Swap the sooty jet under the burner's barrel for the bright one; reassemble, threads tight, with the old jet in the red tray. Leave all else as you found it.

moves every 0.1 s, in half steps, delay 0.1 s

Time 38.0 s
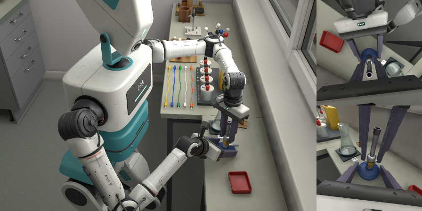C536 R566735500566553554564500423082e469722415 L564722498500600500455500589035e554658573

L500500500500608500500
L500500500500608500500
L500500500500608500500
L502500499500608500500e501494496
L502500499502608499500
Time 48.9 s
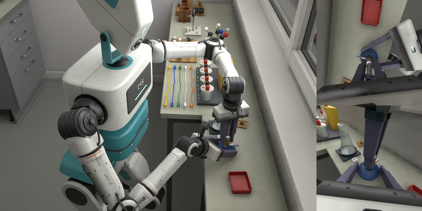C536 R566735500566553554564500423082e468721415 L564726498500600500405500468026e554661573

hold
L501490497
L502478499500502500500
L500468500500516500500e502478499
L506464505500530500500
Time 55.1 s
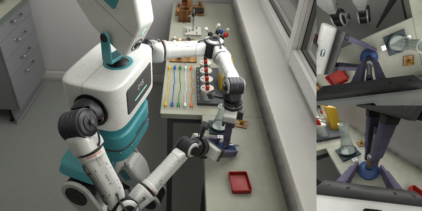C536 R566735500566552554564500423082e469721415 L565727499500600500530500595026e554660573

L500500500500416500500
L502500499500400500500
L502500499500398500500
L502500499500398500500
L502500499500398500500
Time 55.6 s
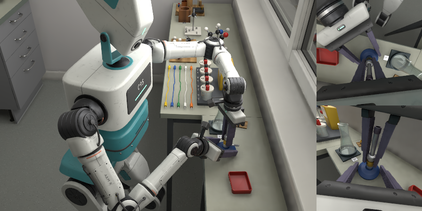C536 R566735500566552554564500423082e469721415 L565727499500600500451500587026e554661573

L502500499500396500500
L502500499499396498500
L502500499499398498500e500498500
L502500499500398500500
L502500499500396500500
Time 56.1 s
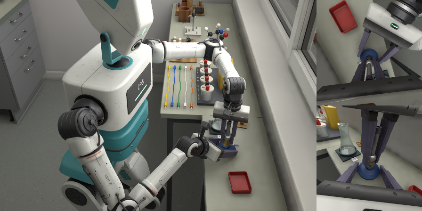C536 R566735500566552554564500423082e469721415 L564727499500600500401500517026e554662573

L502500499499396498500
L502500499499396498500
L502500499500396500500
L500500500500398500500
L500500500499398498500
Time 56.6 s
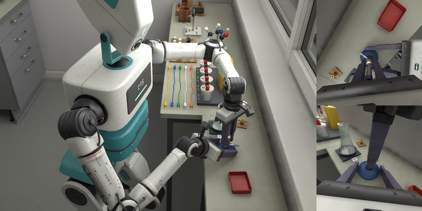C536 R566735500566552554564500423082e469721415 L565727499499600500440500420026e553664573

L500500500500398500500e500500500
L500500500500396500500
L500500500500396500500
L500500500500398500500
L500500500500398500500
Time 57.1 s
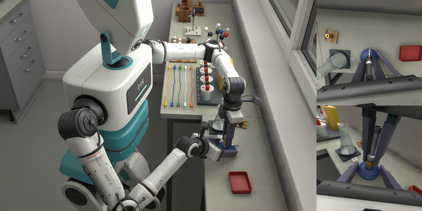C536 R566735500566552554564500423082e469721415 L565727499500600500533500406026e553665573

L500500500500398500500
L500500500500396500500
L500500500500404500500
L500496500500442500500
L500492500500480500500
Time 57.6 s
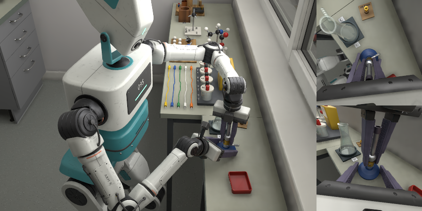C536 R566735500566552554564500423082e469721415 L565727499500600500595500469026e553667573

hold
hold
hold
L500490500e502488499
L500478500
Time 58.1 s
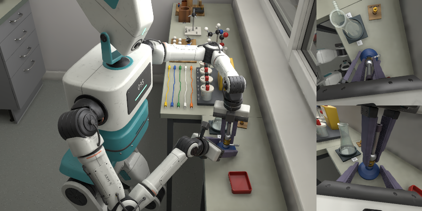C536 R566735500566552554564500423082e469721415 L565726499500600500596500473026e553666573

L500466500
L503462503501500502500
L526470521
L548484539
L559512548
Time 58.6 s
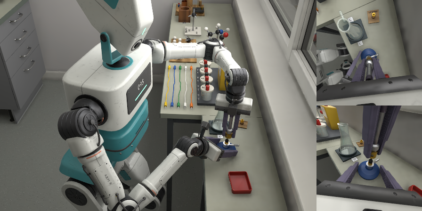C536 R566735500566552554564500423082e469721415 L567718501500600500596500473026e553662574

L557540547
L540560534
L520562517
L506552506
L503538501
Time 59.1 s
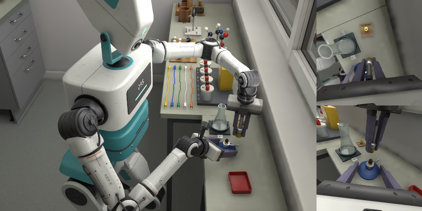C536 R566735500566552554564500423082e469721415 L579730511499600500596501473026e550667580

L500526500
L500518500500500500520
L500508500
hold
hold
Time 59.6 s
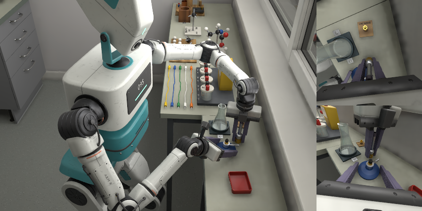C536 R566735500566552554564500423082e469721415 L579736511500600500596501473043e550669580

hold
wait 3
L500502500
L500500500
L500480500
L500454500
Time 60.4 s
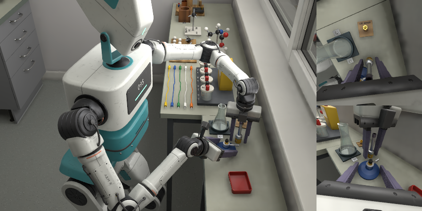C536 R566735500566552554564500423082e469721415 L579734511499600500596501473046e550668580

L500430500499512498500
L500414500499528498500
L500406500500536500500
L497406497501538502500
L474432479503538501500
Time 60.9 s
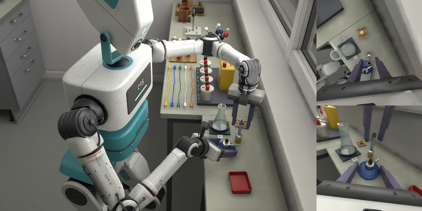C536 R566735500566552554564500423082e469721415 L579714511500600500588499453046e551661580

L446466454502538499477e512472471
L438512448500538500500e509488474
L446550456500538500500
L463566470499538503500
L480566483499536503500
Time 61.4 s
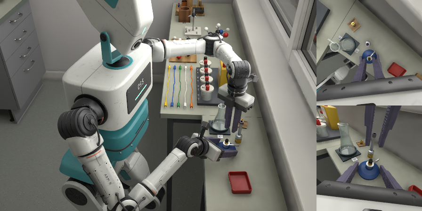C536 R566735500566552554564500423082e468721415 L565716499500600500562500422023e554659573

L494552494500536500500
L497540499500540500500
L500522500500558500500
L501508502500580500500
L501500502500592500500
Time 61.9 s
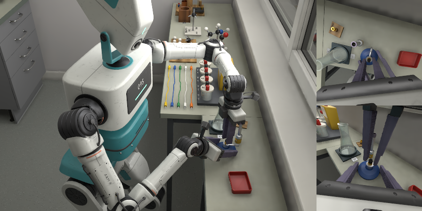C536 R566735500566552554564500423082e468721415 L564725499500600501514501401023e554663572

L500498500500594500500
L500500500498594501500
L500500500498596501500
L500500500500596500500
L500500500500596500500
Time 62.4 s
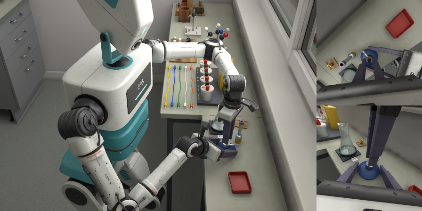C536 R566735500566552554564500423082e468721415 L564725499500600500430500428023e553662573

L500500500500596500500
L500500500500596500500
L500500500500596500500e501492497
L500500500500594500500
L500498500500594500500
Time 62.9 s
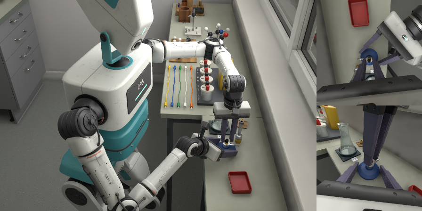C536 R566735500566552554564500423082e469721415 L565725499500600500401500512023e554661573

L500500500500594500500
L500506500500564500500
L500510500
L500508500
L500504500500500500500
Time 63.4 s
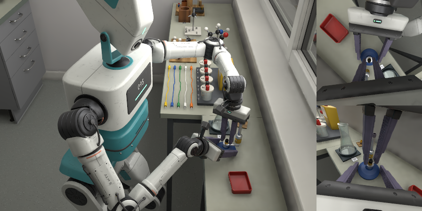C536 R566735500566552554564500423082e469721415 L565726499500600500417500555023e553661573

hold
L500500500500500500477
hold
L500502500
hold
hold
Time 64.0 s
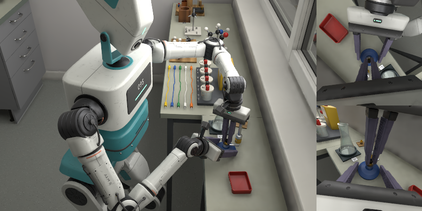C536 R566735500566552554564500423082e469721415 L564726499500600500417500555011e553661573

hold
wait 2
L500500500500456500500
L500500500500412500500
L500500500500398500500e501496497
L500500500500398500500
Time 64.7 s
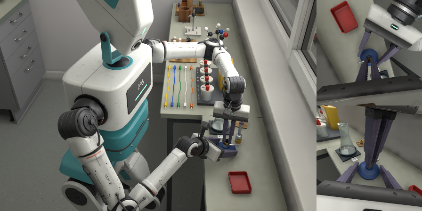C536 R566735500566552554564500423082e469721415 L564726499500600500401500516011e553662573

L500500500500398500500
L500500500500396500500
L500500500500396500500
L500500500500398500500
L500500500500398500500
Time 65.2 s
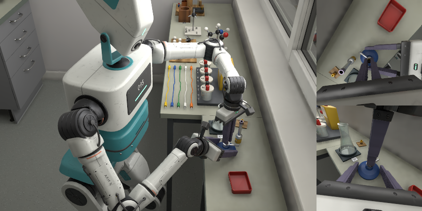C536 R566735500566552554564500423082e469722415 L564726499500600500440500420011e553663573

L500500500500396500500
L500500500500396500500
L500500500500398500500
L500500500500398500500
L500500500500398500500
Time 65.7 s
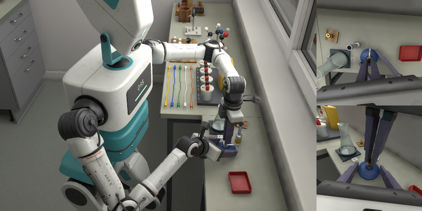C536 R566735500566552554564500423082e469722415 L564726499500600500534500406011e553665573

L500500500500396500500e500498500
L500500500500396500500
L500500500500398500500
L500500500500404500511
L500500500500438500500
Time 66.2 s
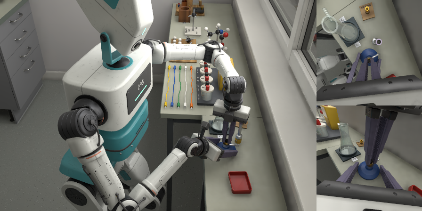C536 R566735500566552554564500423082e469722415 L564726499500600500597500475011e553665573

L500500500500476500500
hold
hold
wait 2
L500500500500544500500
L500500500500590500500
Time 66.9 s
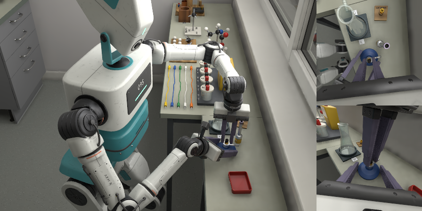C536 R566735500566552554564500423082e469722415 L564726499500600500598500481022e553666573

L500500500500604500500
L500500500500604500500
L500500500500604500500
L500500500500604500500
L500500500500606500500
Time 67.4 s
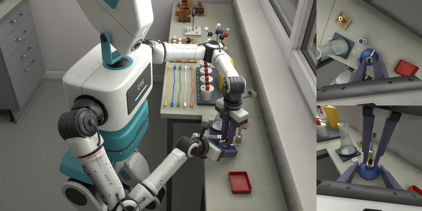C536 R566735500566552554564500423082e469722415 L564726499500600500538500407022e553665573

L500500500500606500500e501490502
L500500500500604500500
L502500499500604500500
L500500500500604500500
L500500500500606500500
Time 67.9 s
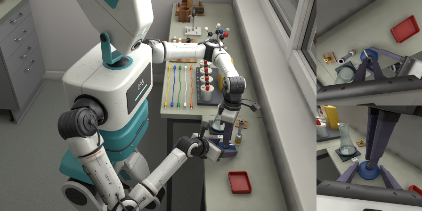C536 R566735500566552554564500423082e469721415 L565726499500600500442500419022e553663573

L500500500500606500500
L500500500500604500500
L500500500500604500500
L500500500501604502500
L500500500501604502500e501492497
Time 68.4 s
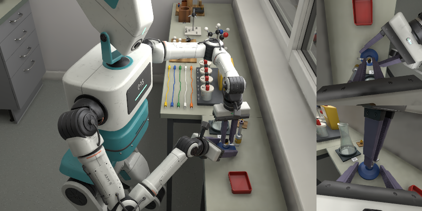C536 R566735500566552554564500423082e469721415 L564726499500600500400500506022e554662573

L500500500500606500500
L500500500500606500500
L500500500500604500500
L500500500500604500500
L500500500500604500500
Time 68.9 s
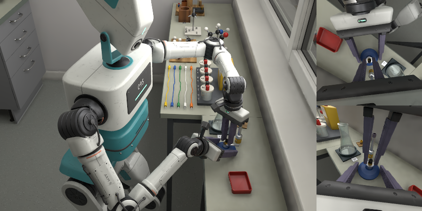C536 R566735500566552554564500423082e469721415 L565726499500600500452500587022e554661573

L500500500501604502500
L500500500501606502500
L500500500500606500500
L500500500500598500500e501490502
L500500500500560500500
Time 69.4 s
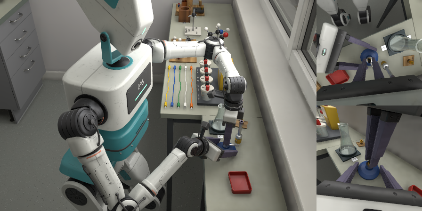C536 R566735500566552554564500423082e469721415 L564726499500600500548500588022e554660573

hold
L500500500500502500500
L500500500500500500478
hold
hold
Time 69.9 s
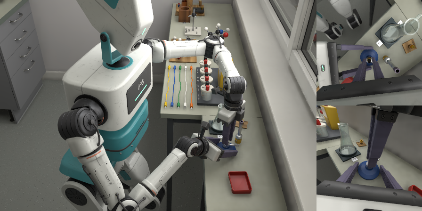C536 R566735500566552554564500423082e469721415 L565726499500600500562500578016e554659573

hold
L500500500500492500500
L500500500500456500500
L500500500500416500500
L500500500500398500500
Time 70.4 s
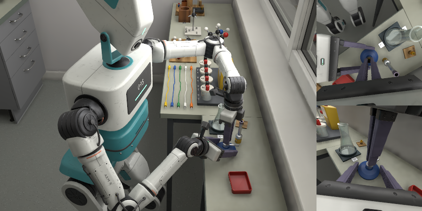C536 R566735500566552554564500423082e469721415 L565726499500600500533500594011e554660573

L499500498500396500500
L499500498500396500500
L499500498500396500500
L499500498499396498500
L499500498499396498500e500500500
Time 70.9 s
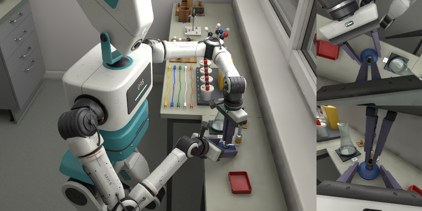C536 R566735500566552554564500423082e469721415 L565726499500600501438500579011e554661573

L499500498498396501500
L499500498498394501500
L499500498500394500500
L499500498500396500500
L501500497499396498500
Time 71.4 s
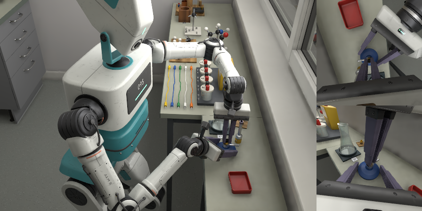C536 R566735500566552554564500423082e469721415 L564726499500600501401500490011e554662573

L501500497499396498500e500500500
L501500497499396498500
L501500497499396498500
L501500497499396498500
L501500497500394500500
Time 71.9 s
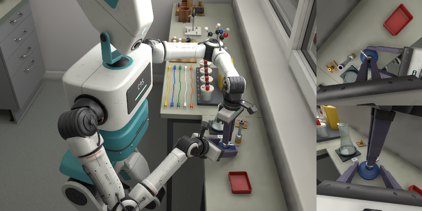C536 R566735500566552554564500423082e468721415 L564726499500600501455501411011e553663573

L501500497500394500500
L501500497499396498500e501496502
L502500499499396498500
L502500499500396500500
L502500499500394500500
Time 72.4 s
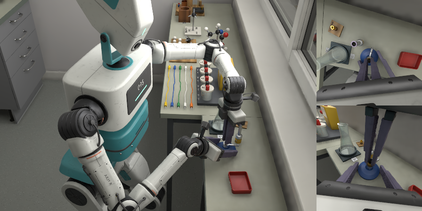C536 R566735500566552554564500423082e469722415 L564726499499600500551500414011e553664573

L502500499499394498500
L502500499499396498500
L502500499500402500511
L500500500500438500500
L500500500500476500500
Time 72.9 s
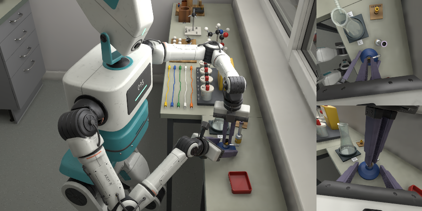C536 R566735500566552554564500423082e469722415 L564726499500600500599500484011e553666573

hold
hold
hold
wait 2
L500500500500544500500
L500500500500590500500
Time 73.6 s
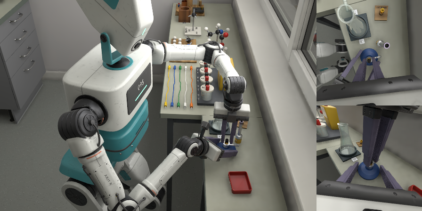C536 R566735500566552554564500423082e469722415 L564726499500600500598500481022e553666573

L500500500500604500500
L500500500500604500500
L500500500500604500500
L500500500500604500500
L500500500500606500500e501490502
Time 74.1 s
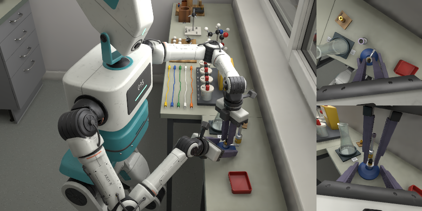C536 R566735500566552554564500423082e469722415 L564726499500600500538500408022e553665572

L500500500500606500500
L501500502500604500500
L500500500500604500500
L500500500500604500500
L500500500500606500500
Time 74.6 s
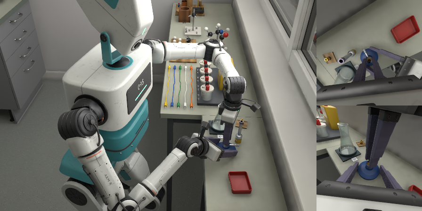C536 R566735500566552554564500423082e469721415 L564726499500600501442501418022e554663572

L500500500500606500500
L500500500500604500500
L500500500500604500500
L500500500501604502500e501492502
L500500500501604502500
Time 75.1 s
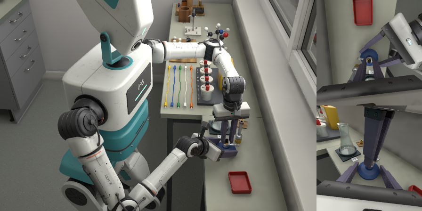C536 R566735500566552554564500423082e469721415 L564726499500600500400500505022e554662573

L500500500500606500500
L500500500500606500500
L500500500500604500500
L500500500501604502500
L500500500501604502500
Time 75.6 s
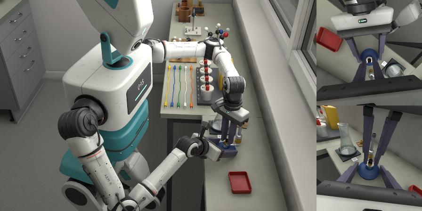C536 R566735500566552554564500423082e469721415 L564726499500600500451500587022e554661573

L500500500500604500500e501488502
L500500500500606500500
L500498500500606500500
L500500500500598500500
L500500500500560500500
